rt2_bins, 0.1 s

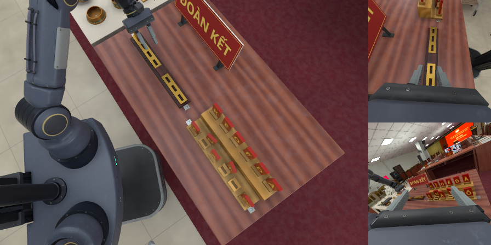R 337 -241 300, 65 75 -7, 68 -62 -39, 110. L 391 492 128, 23 -60 -77, -93 -36 0, 36. Camera 427 -73 894, 3 26 -97, 97 -23 -3

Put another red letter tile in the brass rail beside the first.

0 128 128 128 128 128 128 0 137 111 130 128 128 128 171
